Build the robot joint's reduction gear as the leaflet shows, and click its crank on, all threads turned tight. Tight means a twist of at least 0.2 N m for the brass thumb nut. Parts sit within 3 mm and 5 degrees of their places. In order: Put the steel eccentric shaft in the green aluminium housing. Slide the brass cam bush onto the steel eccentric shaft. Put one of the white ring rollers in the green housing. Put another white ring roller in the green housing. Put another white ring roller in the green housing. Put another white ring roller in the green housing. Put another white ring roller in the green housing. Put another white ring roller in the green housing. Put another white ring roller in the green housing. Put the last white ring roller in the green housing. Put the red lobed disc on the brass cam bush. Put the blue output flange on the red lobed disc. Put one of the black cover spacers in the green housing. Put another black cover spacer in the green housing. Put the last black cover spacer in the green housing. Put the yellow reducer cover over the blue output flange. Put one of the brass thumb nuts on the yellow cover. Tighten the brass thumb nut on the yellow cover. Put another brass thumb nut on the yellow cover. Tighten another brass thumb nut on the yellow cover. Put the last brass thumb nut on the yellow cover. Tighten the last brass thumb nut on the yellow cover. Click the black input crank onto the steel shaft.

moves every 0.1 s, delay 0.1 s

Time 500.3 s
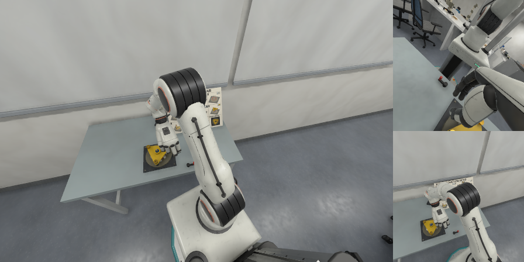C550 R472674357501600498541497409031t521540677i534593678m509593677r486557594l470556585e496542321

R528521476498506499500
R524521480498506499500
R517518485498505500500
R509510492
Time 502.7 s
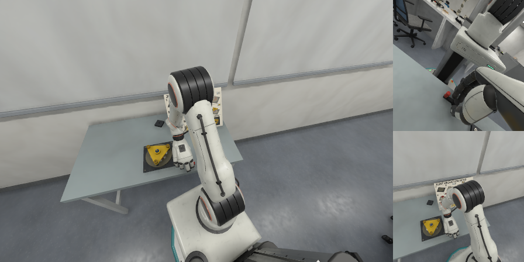C550 R489692344503600495531494405016t521547676i534584678m509584678r486557594l470556585e498544325

Rt500506498i499497499m499498499r500500499
Rt502521493i498491497m499491496r500501496l500500497
Rt504535486i497485493m499485492r500500496l501500496
R500498500t505537484i496482492m499483491r500500496l501501496
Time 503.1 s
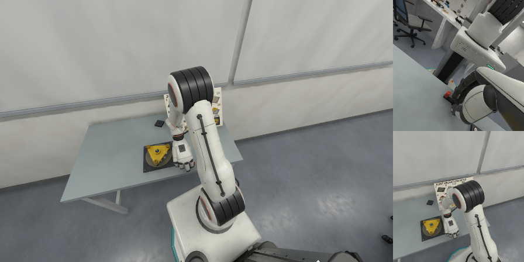C550 R489692344503600494531494405010t521551676i534583678m509582677r486557591l470556582e498544325

R498492501t504537484i496480492m499482491r500500496l501501496
R494484502t504536485r500501496
R483479505t504535485r500501496l501501497
R471479509r500501496l500501497
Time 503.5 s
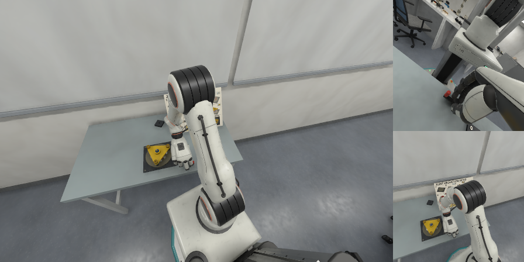C550 R486687345502600495531494405009t522552676i535582678m509582677r486557587l470557578e499543324

R463479513500499500500
R460479514r500501496l500501497
R459481514
R458482514r500501497l500501497
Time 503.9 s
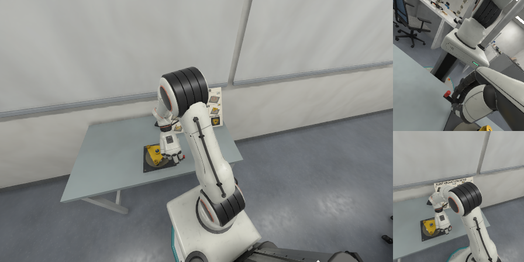C550 R470678351503600495532494405009t522552676i535582678m509582677r486558582l469558574e495543322

R458483514r499502498l500501498
R458484514
R458485514
R461488513
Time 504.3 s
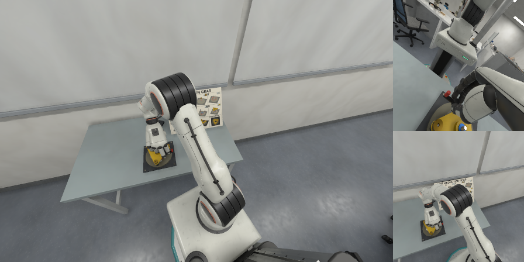C550 R452671357503600494532494405009t522552676i535582678m509582677r486560580l469559572e488548324

R467494512
R474499509
R486501504
hold
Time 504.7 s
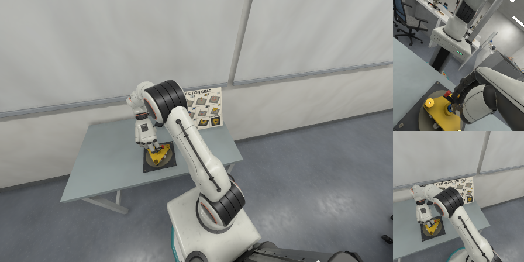C550 R438669361504600494532493405009t522552676i535582678m509582677r486560580l469560572e480555327

R501499500
hold
R501499500500500501500
R501500501500501502500
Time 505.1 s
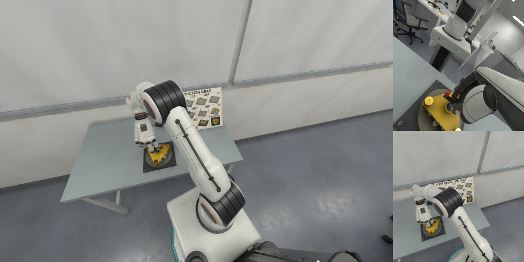C550 R438669362503600495532494405009t522552676i535582678m509582677r486560580l469560572e480555327

R501501501500501503500
R501501501
R501502500
R501504500
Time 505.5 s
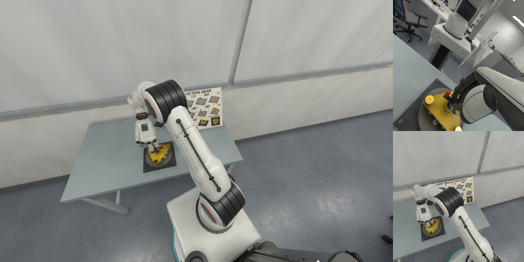C550 R438670362500600494531495405009t522552676i535582678m509582677r486560580l469560572e481555327

R501505499
R501503499
hold
hold
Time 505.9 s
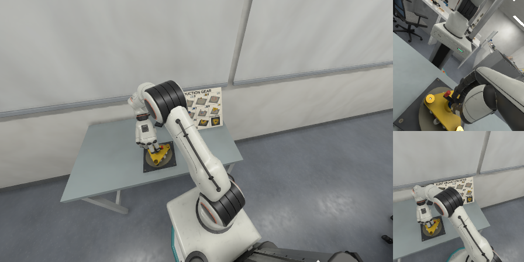C550 R438672362500600494531495405009t522552676i535582678m509582677r486560580l469560572e480555328

R501502500501498501500
R501505500500497501500
R501507499500498500500
R501507499i495479492m499483492r500501500
R500507499
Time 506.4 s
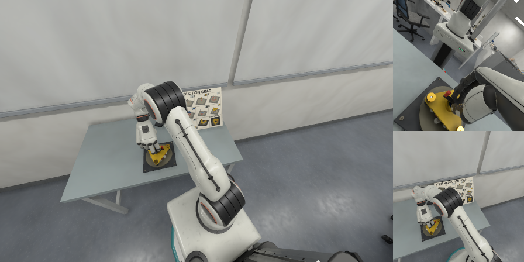C550 R438674362500600495534495406009t522552676i535582678m509582677r486560580l469560572e480556328

R501509500
R501511500t504536484i495482493
R501512499
R501512499
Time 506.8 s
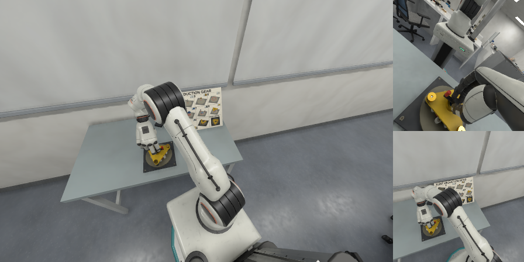C550 R438674362500600495534495406009t522552676i535582678m509582677r486561580l469560572e479557329

hold
hold
R501506500
R501500499
R501498499
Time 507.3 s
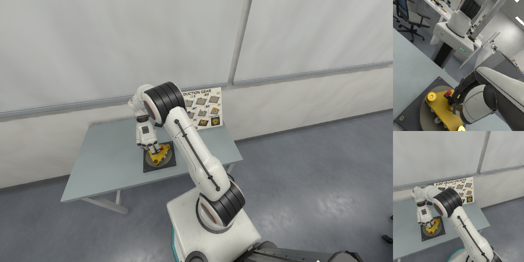C550 R438674362500600495534495406009t522552675i534583678m509582677r486561580l469559572e479557328

R501497499
R501496500
R500495500
hold
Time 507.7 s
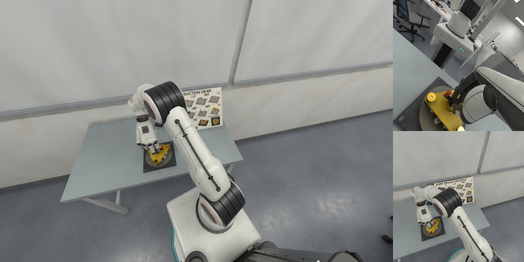C550 R438673362500600495534495406009t522552675i534583678m509582677r486561580l469560572e480556328

hold
R501499499500498501500t504533486i496482493m499484492r500501499
R501501499500497501500t503527490i497485495m499487494
Rt502520493i498488496m499490496
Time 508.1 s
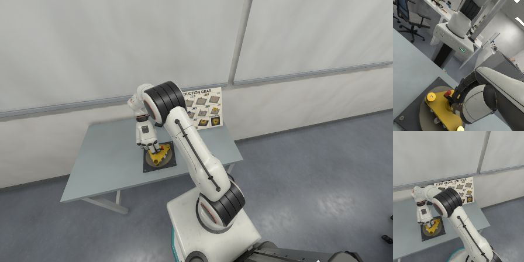C550 R438674362500600494536495407009t522552676i534583678m509581677r486561579l469559572e479556328

R501500500t501516495i498490497m500492497
Rt500514496i498491497m500494497
Rt500512496i498492497
Rt500511497i498493498m500495498
